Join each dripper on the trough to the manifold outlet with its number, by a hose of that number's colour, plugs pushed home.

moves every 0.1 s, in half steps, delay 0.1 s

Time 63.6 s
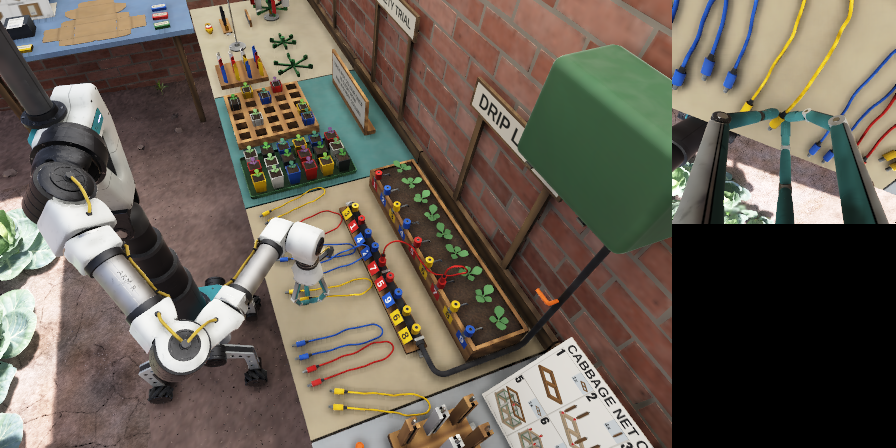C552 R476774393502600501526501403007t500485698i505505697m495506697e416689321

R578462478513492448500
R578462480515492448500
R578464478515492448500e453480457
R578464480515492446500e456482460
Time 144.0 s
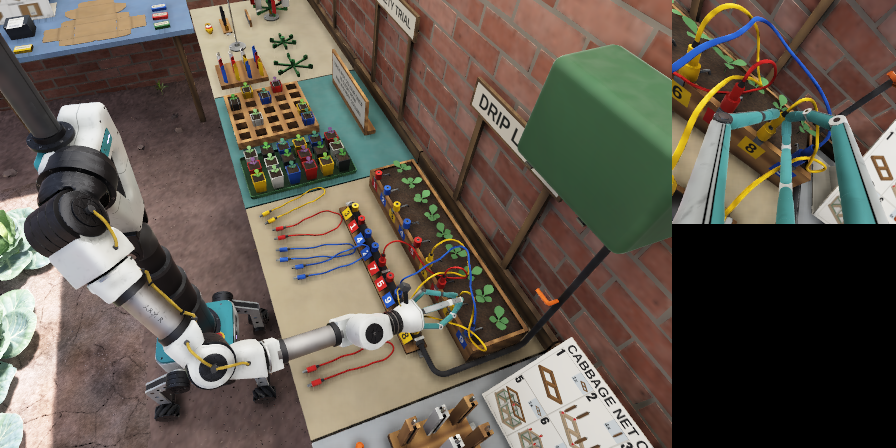C552 R575753380588525541545483412006t500486699i505506697m497507697e424719330

R495530494
R497538494
R497540492
R497544490
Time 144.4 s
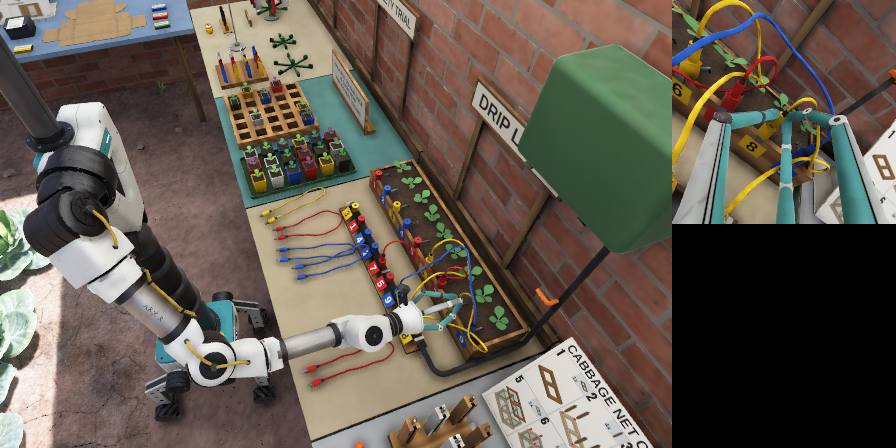C552 R575754379588523541545484412006t500486698i506506697m498507697e424720332

R497544486
hold
R499540486
hold
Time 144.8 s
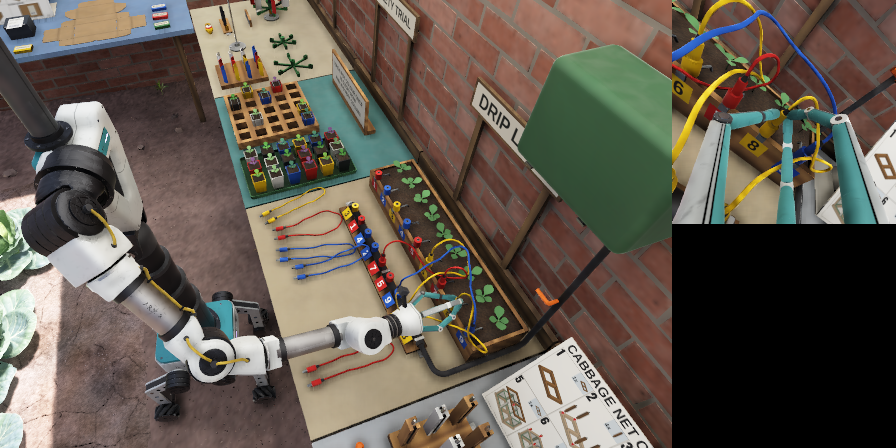C552 R575756379588523542546484413008t500486698i509506697m501507696e424721333

hold
R499532488
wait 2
R499522490
R497514494m522482486
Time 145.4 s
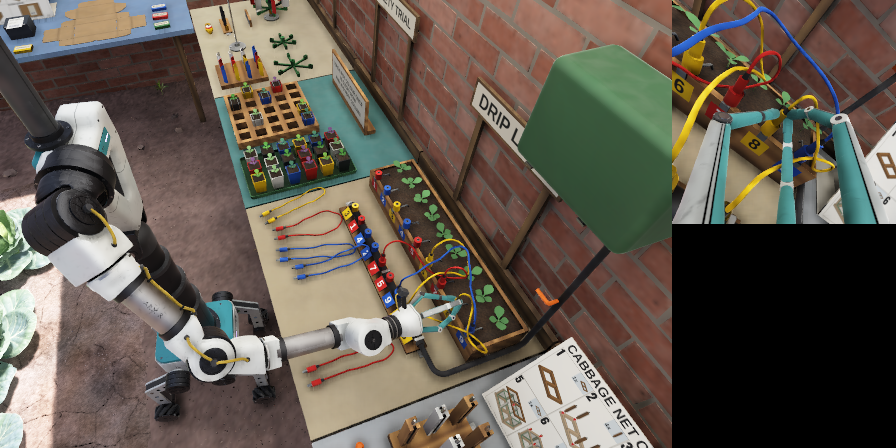C552 R575756379588523542546484413008t500486698i509506697m501507696e424721333

R498506498t500519493i479487490m512487491
R498498500t500503498i497498498m494497499
R496498500t500492501i510505502m481505503
Rt500491501i512506502m479506503
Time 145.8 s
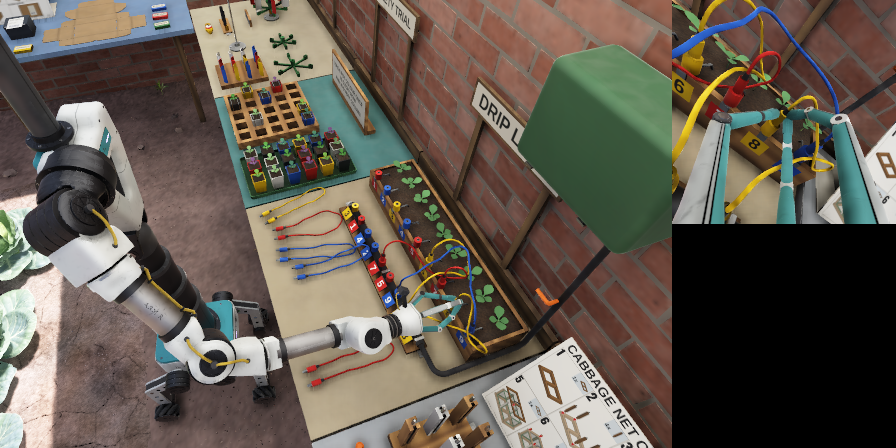C552 R575756379588524541545484412010t500484698i509506697m497506696e424720331

R496496502t500491501i512506502m481507503
Rt500497501i504502501m489504502
R496494504m493502501
Rt500501500m497501501
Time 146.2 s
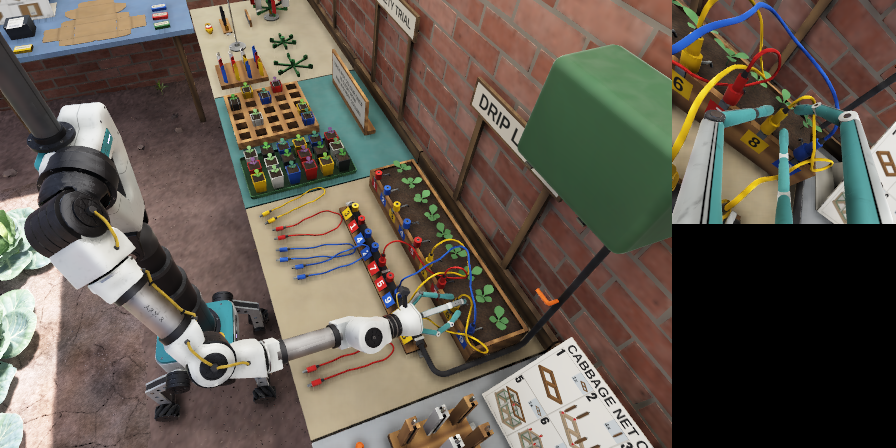C552 R575756379588525540545483412039t500476700i521512700m475514700e424720331

Rm499500500
Rm501499500
R496496500m502499500
R488494497m503499500
R477490492m503499499
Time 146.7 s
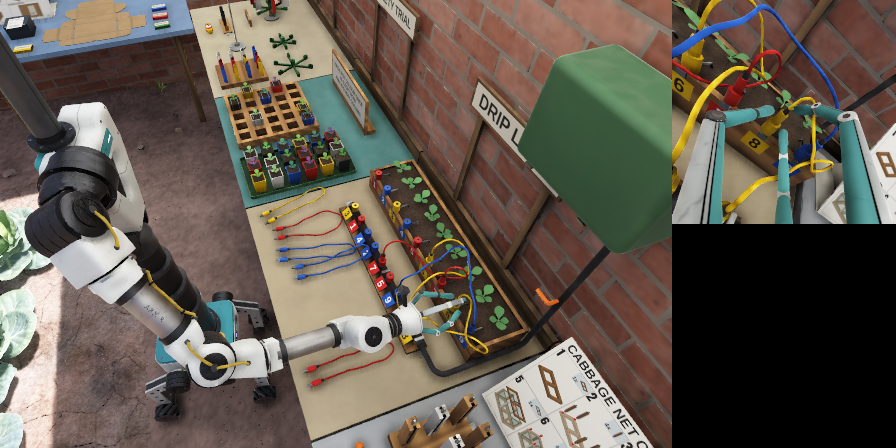C552 R575756379588525540545483412037t500476700i521512700m477513700e423721330

R456482482498500504500m502499499
R439472474497500508500m502499499
R420460466494502519500e469430375
R410452465491504529500e485382351
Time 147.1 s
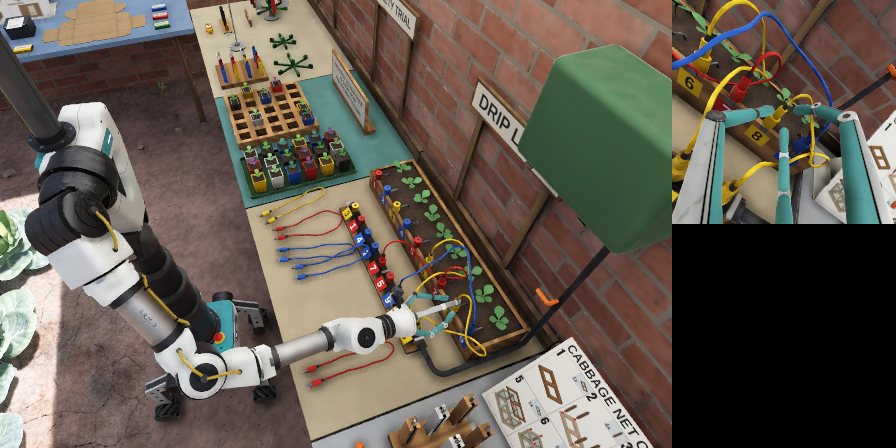C552 R567753375587529540545484412035t500476700i521512700m480512699e418718320

R404448464486506540500e502334343
R401448460485506546500
R397452454483508552500
R397454452483508554500
